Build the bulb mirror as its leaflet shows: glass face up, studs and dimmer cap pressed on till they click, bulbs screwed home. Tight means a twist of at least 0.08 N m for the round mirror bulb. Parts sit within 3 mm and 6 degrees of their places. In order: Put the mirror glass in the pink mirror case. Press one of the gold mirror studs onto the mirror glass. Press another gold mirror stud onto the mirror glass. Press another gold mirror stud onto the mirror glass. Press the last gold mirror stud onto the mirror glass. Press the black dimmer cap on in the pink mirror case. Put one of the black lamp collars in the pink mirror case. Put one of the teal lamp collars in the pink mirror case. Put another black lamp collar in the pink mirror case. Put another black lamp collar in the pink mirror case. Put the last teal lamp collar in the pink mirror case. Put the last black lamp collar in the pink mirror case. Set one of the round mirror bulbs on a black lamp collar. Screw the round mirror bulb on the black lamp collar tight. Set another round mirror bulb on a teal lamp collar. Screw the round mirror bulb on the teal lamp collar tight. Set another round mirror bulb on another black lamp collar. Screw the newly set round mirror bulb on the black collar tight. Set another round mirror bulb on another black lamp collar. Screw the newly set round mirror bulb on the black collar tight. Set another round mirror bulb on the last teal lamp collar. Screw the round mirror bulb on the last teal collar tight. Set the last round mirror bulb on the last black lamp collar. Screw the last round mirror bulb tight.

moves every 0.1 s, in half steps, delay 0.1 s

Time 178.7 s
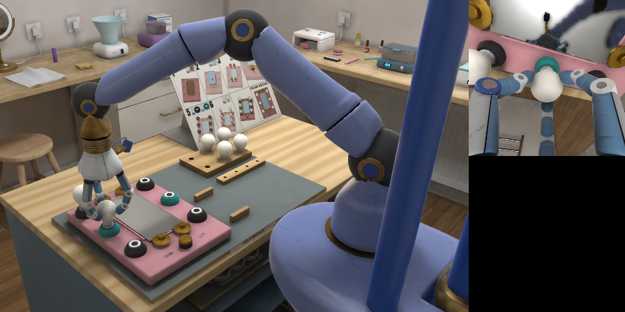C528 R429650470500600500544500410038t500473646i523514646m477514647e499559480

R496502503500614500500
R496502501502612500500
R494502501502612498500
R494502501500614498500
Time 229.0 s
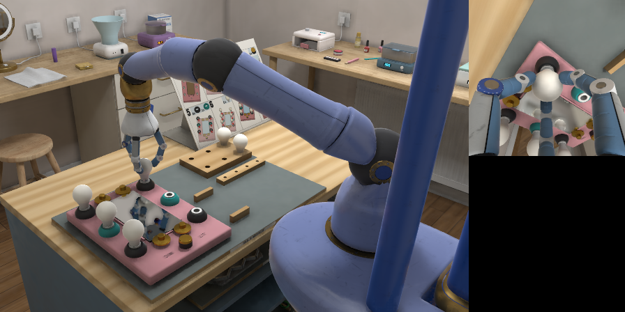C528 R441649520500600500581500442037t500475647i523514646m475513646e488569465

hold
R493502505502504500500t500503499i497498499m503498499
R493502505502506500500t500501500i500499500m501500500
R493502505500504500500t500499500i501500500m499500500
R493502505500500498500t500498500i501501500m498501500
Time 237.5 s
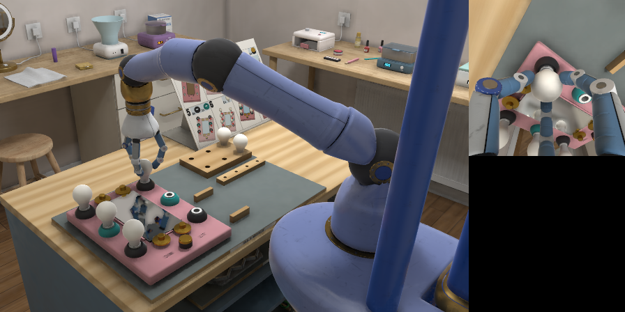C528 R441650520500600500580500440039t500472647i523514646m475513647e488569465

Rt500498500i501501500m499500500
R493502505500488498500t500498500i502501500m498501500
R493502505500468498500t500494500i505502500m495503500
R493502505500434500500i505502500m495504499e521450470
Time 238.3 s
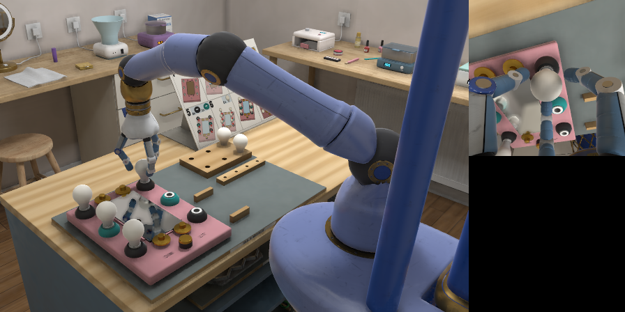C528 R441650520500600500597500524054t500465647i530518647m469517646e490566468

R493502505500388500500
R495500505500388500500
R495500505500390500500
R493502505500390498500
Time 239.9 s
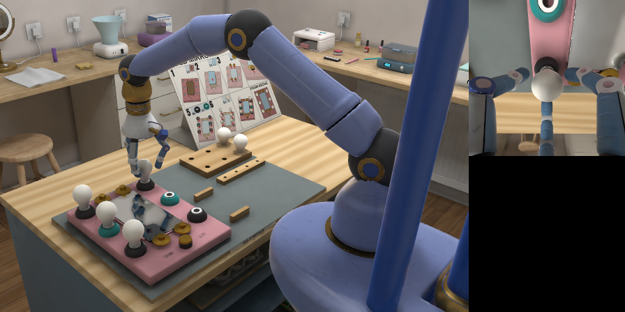C528 R441650520500600500408500461054t500465647i530518647m470517646e501560486

R495502505498390500500
R493502505500390500500
R492502503500388500500
R492502503498388500500
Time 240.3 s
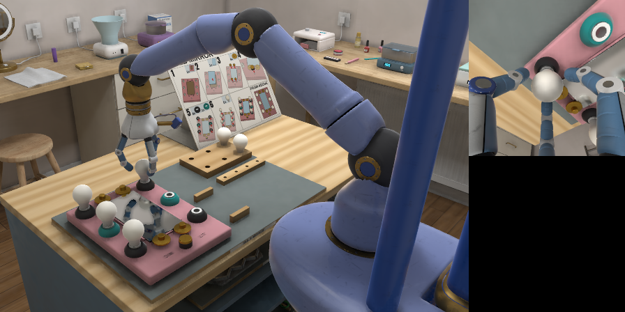C528 R441650520500600500479500402054t500465647i530518647m470517646e505561492

R494502503498390500500
R494502503500390500500e536458498
R492502503500388500500
R492502503498388500500
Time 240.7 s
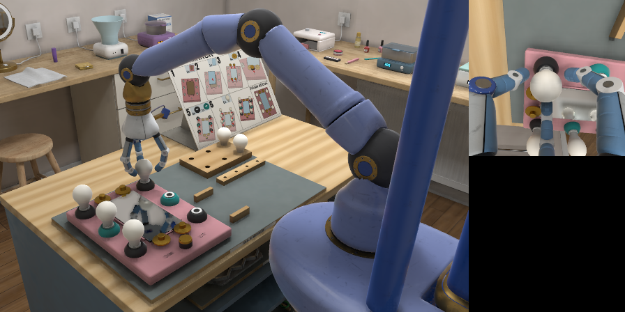C528 R441650520500600500560500420054t500465647i530518647m470517646e507562496

R493502505498398500500
R493502505500436500500
R492500503
hold
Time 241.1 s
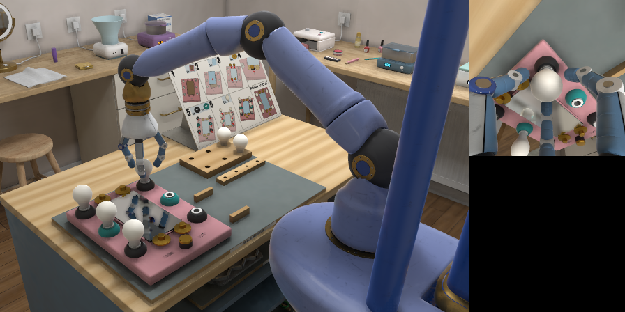C528 R441650520500600501591500458054t500465647i530518647m470517646e509564499

hold
R493502505498504500500t500504499i498499500m502499500
R493502505498506500500t500506499i496497500m504498500
Rt500506500
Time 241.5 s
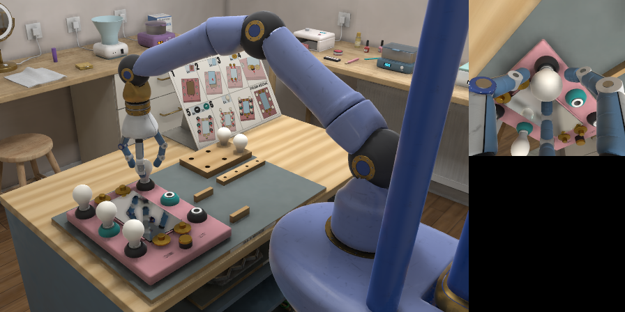C528 R441650520500600500590500456052t500467647i530517646m471517646e509563499

Rt500504500i496497500m504498500
Rt500504500i496498500m504498500
R492502503500508500500t500499500i496498500m504498500
R494502503500548500500t500499500i496498500m504498500
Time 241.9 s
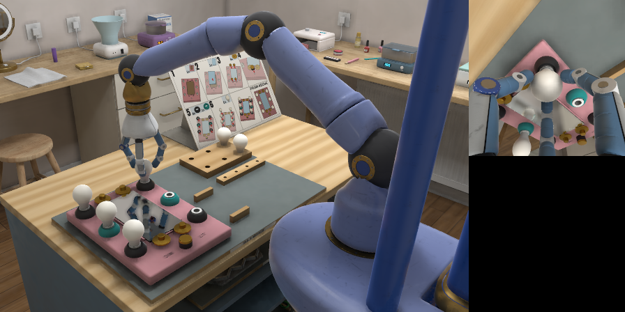C528 R441650520500600500589500455042t500471647i525514647m475515646e509564499

R494502503500592500500t500503499i497498499m502498499
R493502505500610500500t500510497i491496496m508495496
R493502505500612500500t500514495i484492493m515491493
R493502505502614498500t500514495i483491492m516490492
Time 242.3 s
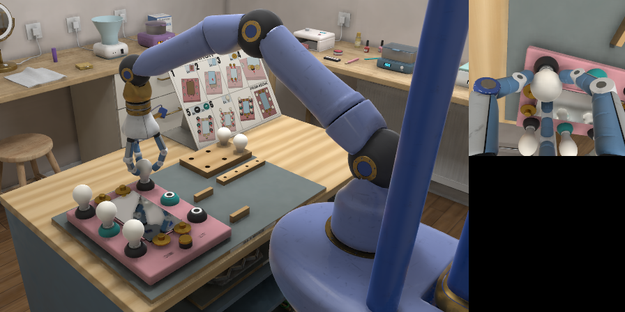C528 R441650520500600500541500409039t500472646i524513646m476514646e507562496

R494502503502614498500i484491493m516490493
R495502505500614500500t500512496
R495502505500614500500i484492493
R495502505500612498500
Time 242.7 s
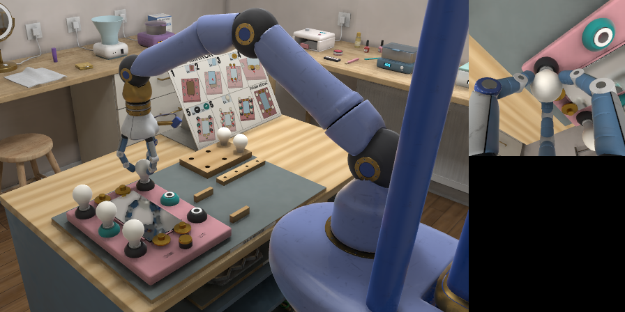C528 R441650520500600500447500415038t500473646i523513646m477514646e504560490

R493502505500612498500
R495502505502614500500e508450450
R495502505502614500500
R495502505500614500500
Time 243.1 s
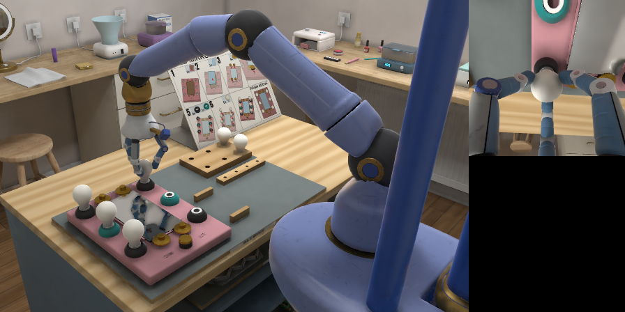C528 R441650520500600500401500485038t500473646i523513646m477514646e500560485

R495502507500614500500
R495502507502612498500
R495502505502612498500
R495502505502614500500
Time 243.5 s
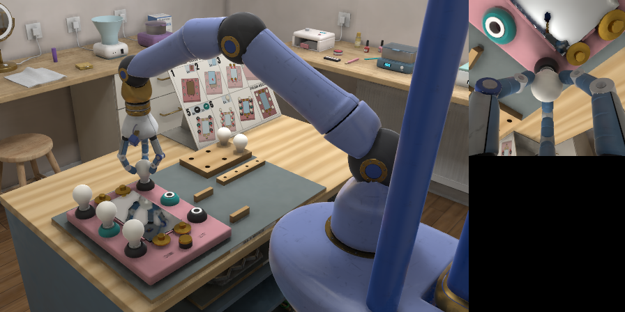C528 R441650520500600500424500566038t500473646i523513646m477514646e497561480

R495502505500614500500
R495502507500614500500
R495502507502614498500
R495502505502612498500
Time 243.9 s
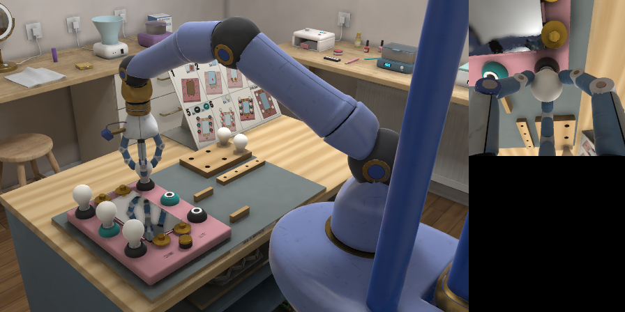C528 R441650520500600500502500600038t500473646i524512646m477514646e495562476

R495502505502612500500e505464442
R495502505502614500500i483493493m515491493
R495500505502614500500
R495500505502614500500
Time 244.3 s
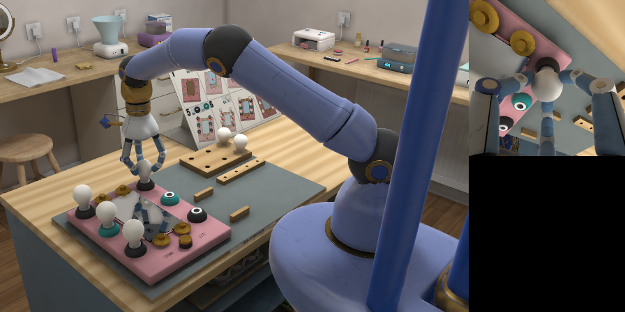C528 R441651520500600500570500572038t500473646i523513646m477514646e492564472

R495500505502610500500
R495500505502598498500
R495500505500584498500
R493500505500578500500
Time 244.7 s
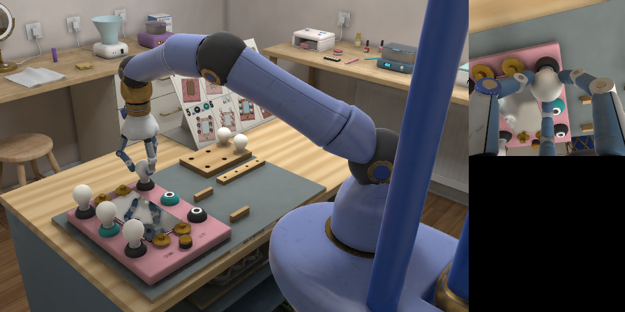C528 R441651520500600500600500494038t500473646i524512646m478515646e489567467

R495500507502576500500
R495500505502576500500t500512495i482496493
R493502505502572500500i483498493m512486493
R492502503500546498500i482502494m510482493
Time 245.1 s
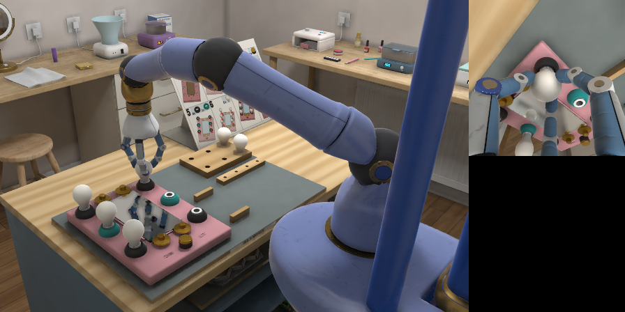C528 R441651520500600500581501441036t500474646i523507645m482521645e487569465

R494502503500476500500i483504495m507478494
Ri483505495m507477493
Rm508479494
Rt500513495i491498497m511482493
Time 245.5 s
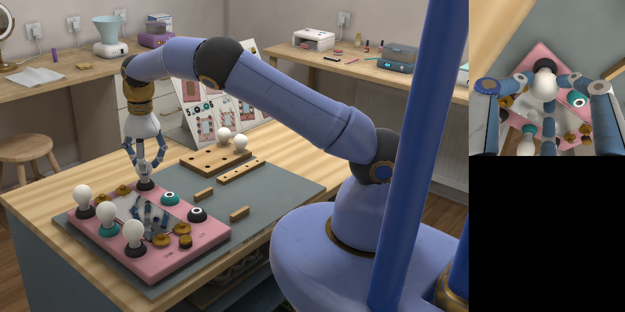C528 R442650520499600500587501450035t500473646i516513644m478517646e488568465

Ri493497497
R490506502500502500500
R490506502498508500500i493496497m511481492
R490504502498514498500
R488504502500516498500
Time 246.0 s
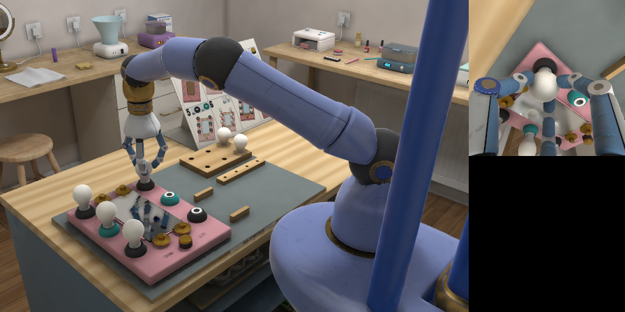C528 R442650520500600500585500447035t500472646i517513644m478517646e488568465

R488506502500514500500i493498498m511480492
R495504505500494500500
Rt500514494m508480493
hold
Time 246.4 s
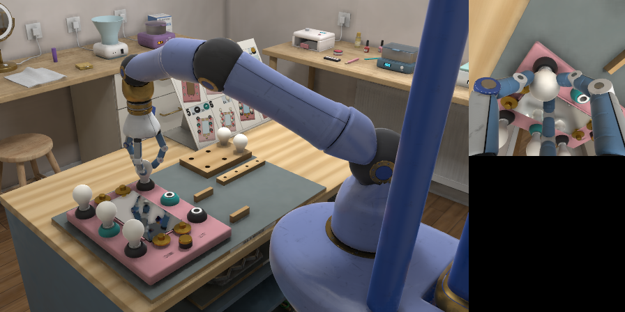C528 R442650520500600499583500444035t500472646i518512644m478515645e488568465

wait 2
R493502505t500508498i496499499m507492497
Rt500501500i499500500m501499500
R493502505t500499500i501500500m499500500
Rt500499500i501501500m499500500
Rt500498500i502501500m498500500
R492498503t500498500i503502500m498500500
R492480503t500492500i510506501m492503500
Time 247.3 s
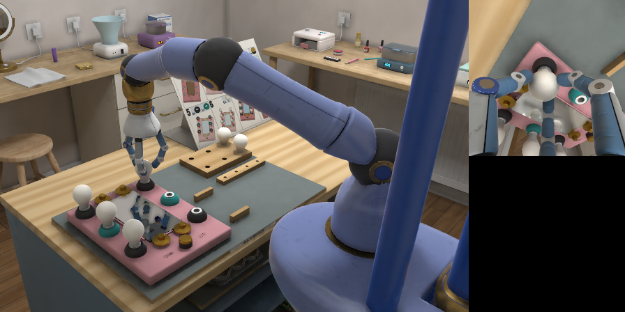C528 R442650520500600499583499444039t500470646i519512645m476517646e488568465

R495462509502496500500i511505501
R514458524502470500500t500496500i509504501m494502500
R533464541500440500500t500499500i506502501
R545476551498416500500
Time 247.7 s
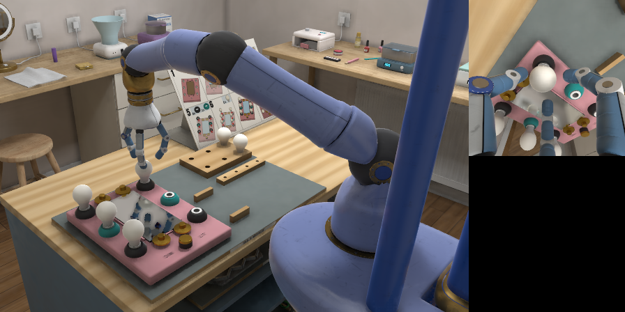C528 R445642523500600500591500458057t500462647i530518646m469519646e492563468

R549490555500402500500
R547498553500398500500
R545498549500396498500
R543498550500396500500
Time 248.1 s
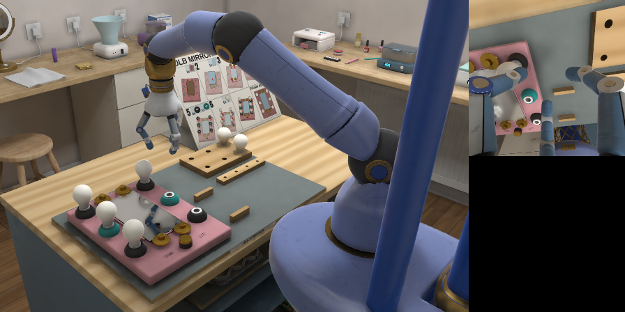C528 R457640533500600500595500530058t500463647i532518646m468519646e499557476

R542500548500396500500
R540500546500396500500
R538502545500396500500
R538502545500398500500e553450501
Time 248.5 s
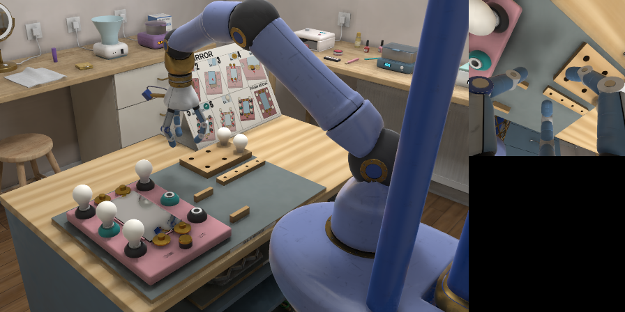C528 R466640541500600500553500584058t500463647i532518646m468519646e504554483

R538502545500398500500
R538500545500396500500
R540500544500396500500
R540502544500396500500
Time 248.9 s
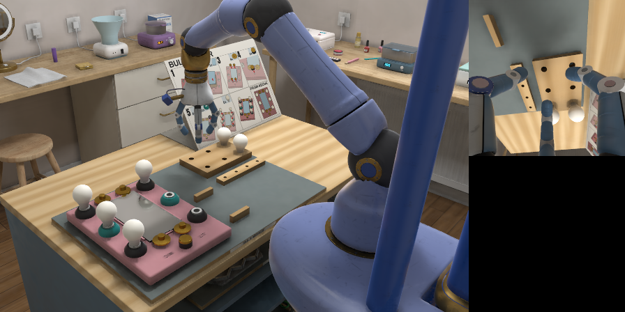C528 R477640551500600500468500595058t500463647i532518646m468519646e513552492

R538502545500396498500
R538502546500398498500
R540504546498398500500
R542506548498396500500
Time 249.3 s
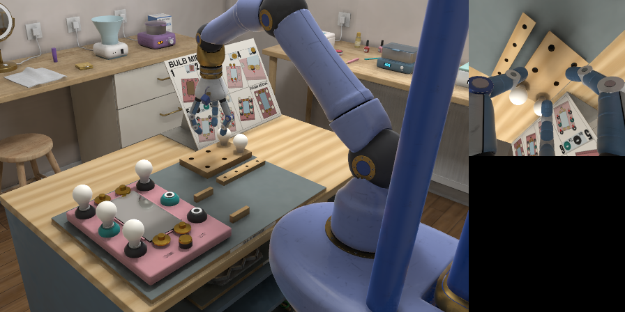C528 R485640559500600500415500552058t500463647i532518646m468519646e519552498

R545508549500396500500
R547514551500398500500
R547522551500398500500
R540532548500408500500
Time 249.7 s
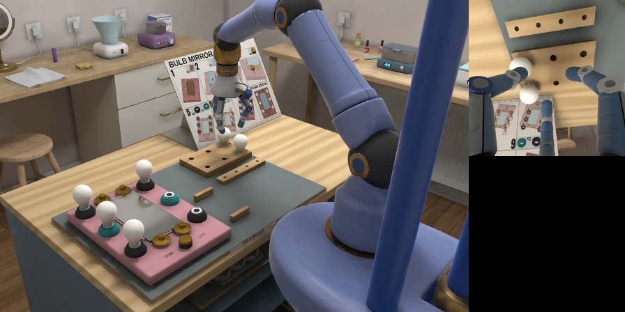C528 R495641569500600500403500476058t500463647i532518646m468519646e528555507

R533540539500422500500
R518542525500444502500
R507536515500468502500
R499520508500486500500
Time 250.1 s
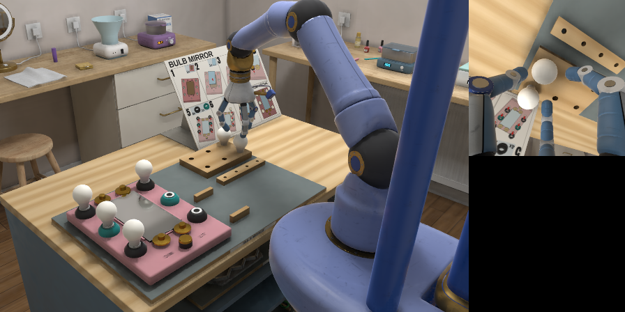C528 R504650576500600500434500424058t500463647i532518646m468519646e534560514

R495508507
Re516454473
hold
hold
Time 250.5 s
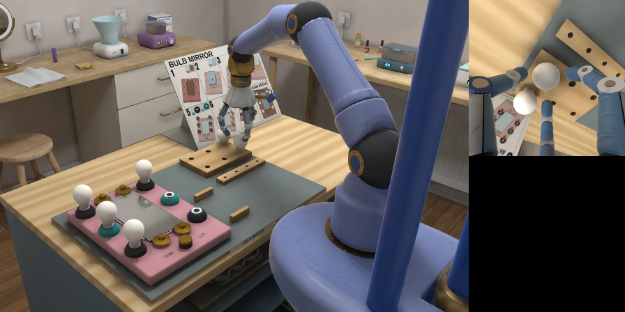C528 R504652576500600500437500422058t500463647i532518646m468519646e534561514

hold
hold
R499502506
R499504506
hold
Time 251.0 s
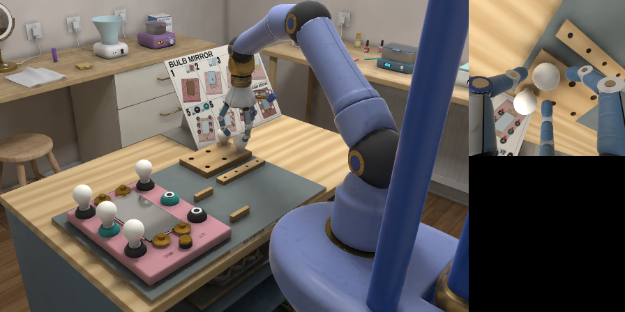C528 R504652576500600500437500422058t500463647i532518646m468519646e534560514

hold
hold
R495520509t500505500i496498500m503498500
R495534509
R495530509t500505500i496498500
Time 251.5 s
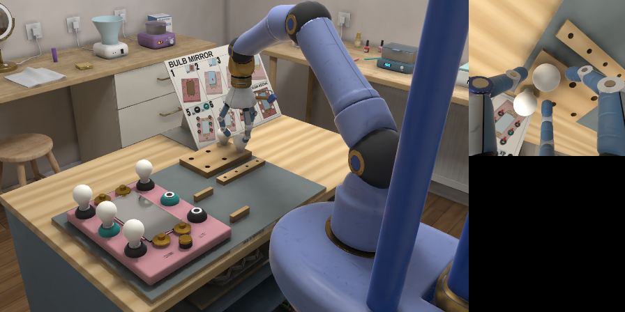C528 R504653576500600500437500422057t500463647i532518646m468519646e533561515

R495518507t500505500i496498500m503498500
Rt500505500i496498500m503498500
R497504507t500505500i496498500m503498500
Rt500505500i496498500m503498500
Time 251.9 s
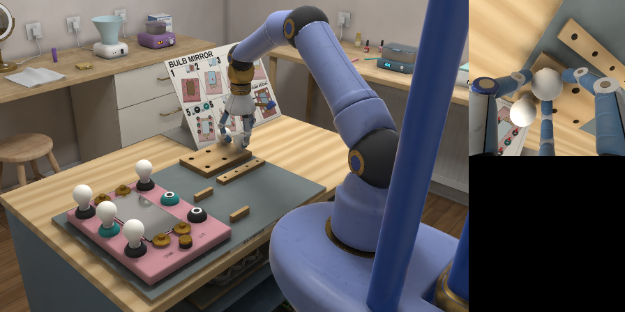C528 R503657576500600500437500422046t500470647i527515646m472516646e533563516

Rt500501500i496498500m503498500
Rt500499500i501500500m503498501
Rm503498501
R495494507t500503499i497498499m501500500
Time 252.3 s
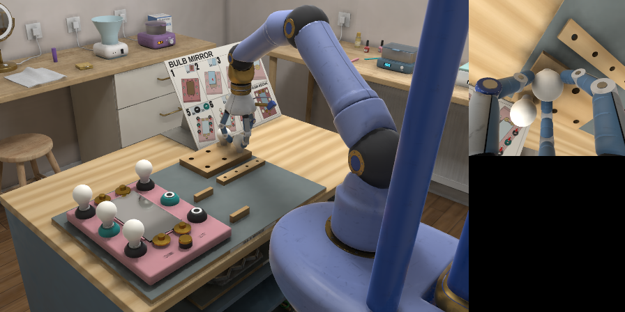C528 R504657576500600500437500422041t500472647i525515647m475514646e533563516

R497486507t500507498i492495497m505497497
R497476507t500510497i488493496m509495496
R495468505t500506498i492495497m506497497
R492456499500492500500i494496498
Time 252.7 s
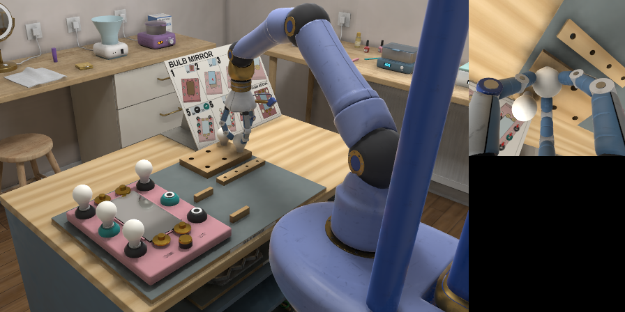C528 R504653576500600500437500422033t500476646i521513646m478512645e534561515

R484448486498482498500
R469454460498468498500
R453468437498456500500
R450482427500450500500
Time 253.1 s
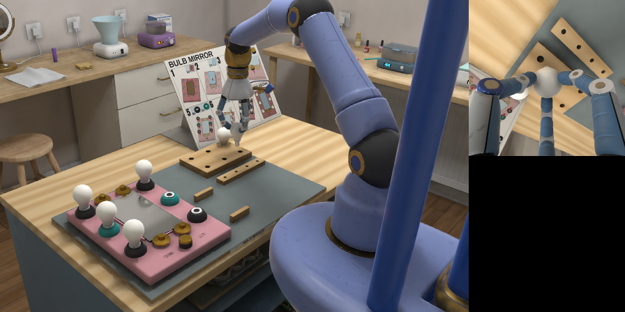C528 R499643569500600500452500412034t500476646i522513646m478513645e534553508

R452492429498446500500t500506498i492496497m506497498
R455496432498446500500t500505499i493496498m505497499
R455500436498446500500t500506498i492496497m506497498
R455500438498446500500i492495497m507496498
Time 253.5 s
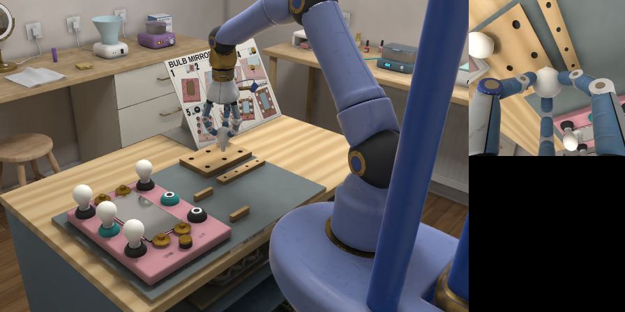C528 R489641553500600501491501400033t500476646i521513646m478513646e533546502

R456500440498446500500t500507497i491494496m508495497
R458502440498446500500
R458502440498448500500
R457502438498448500500
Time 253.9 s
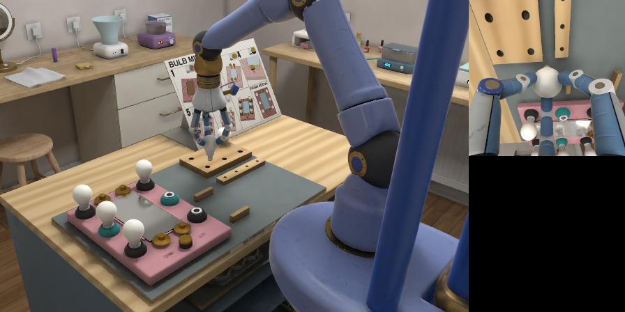C528 R481641538500600500532500405033t500477646i521513646m478512646e532544497

R455502438498446500500
R455500436498446500500
R453500435498446500500
R450504429498448500500
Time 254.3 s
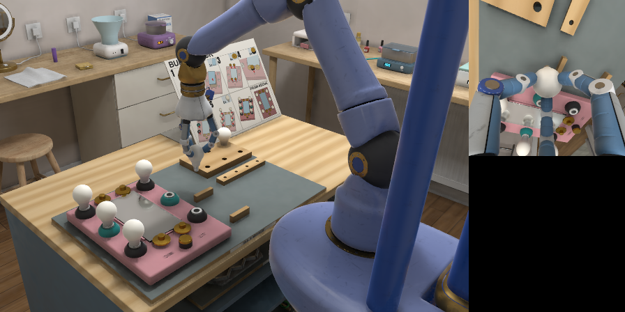C528 R472641523501600500568500426033t500477646i521513646m478512646e529542494

R450506427498450500500e506466450
R453508433498458500500
R458510444498466502500e513472467
R472516462498478502500t500505498i493495497m506497498e521478482
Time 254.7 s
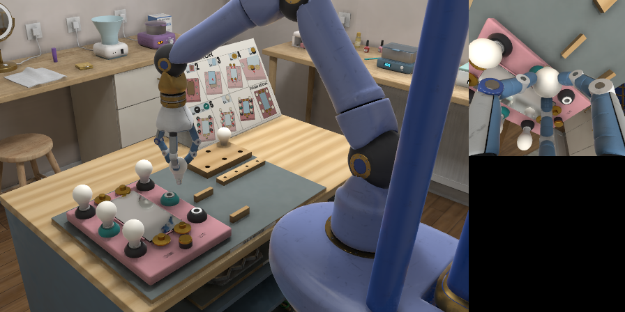C528 R462642507501600500589499454033t500477646i521513646m478512646e524543491

R482518479498488500500t500503499i495496498m505498499e524478484
R489512492500494500500e525472480
Rm505498498e528466475
Rt500505498i494496497
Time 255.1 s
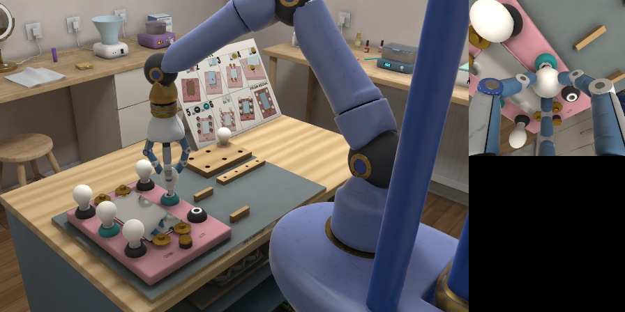C528 R460644503501600500593499462033t500476646i521513646m478513646e523545493

R494504503498500500500t500506498i493496497m506497497
Ri491495496m507497497
Rt500507498m508496497
R494500503t500507497
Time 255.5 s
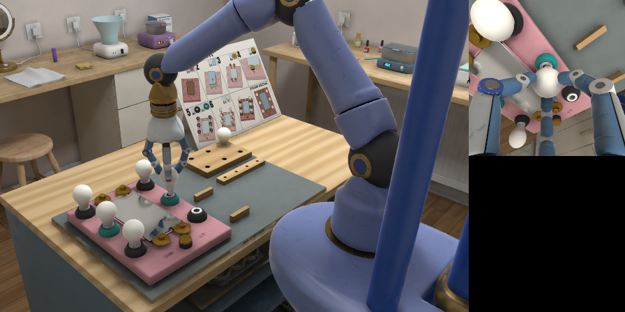C528 R459644503501600500593499462033t500476646i521513645m478512645e523545493

hold
R494502503t500505498i493496498m506497498
R494506503t500504499i495497499m504498499
R494510503i495496498
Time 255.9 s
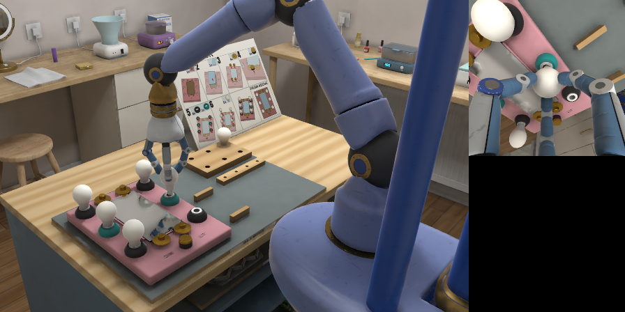C528 R459644503501600500593499462033t500476646i521513646m478513646e523545493

R496504503t500505498i493495497m506497498
hold
hold
hold
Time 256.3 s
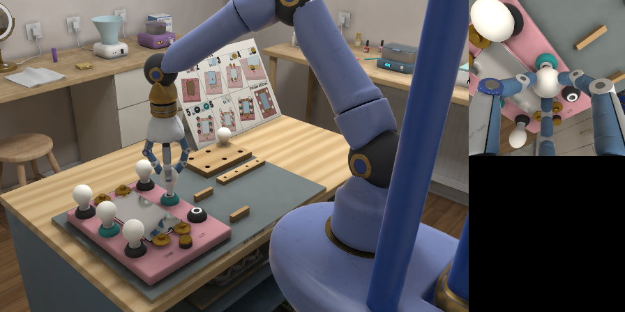C528 R459644503501600500593499462033t500476646i521513646m478513646e523545493

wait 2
R494504503t500506498i492495497m508496497
R492504501i491495497
R492506501
R492508501
R494510503
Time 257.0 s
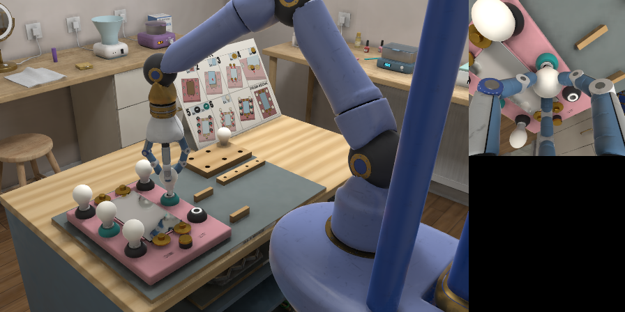C528 R459645503501600500593499462033t500476646i521513645m478513646e523545493

R496504503
R496504503
hold
hold
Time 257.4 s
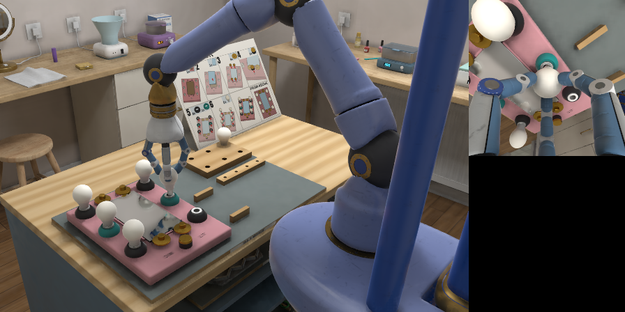C528 R459644503501600500593499462033t500476646i521513646m478512646e523545493

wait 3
R492506503
hold
hold
R493506505
R495506505
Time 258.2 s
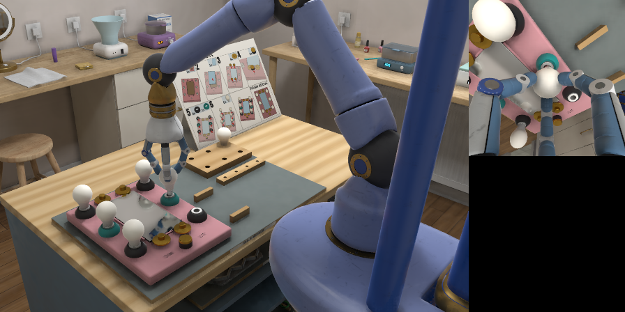C528 R459645503501600500593499462033t500476646i521513645m478512645e523545493

R496506503
R496508503
R494512503
R494514503
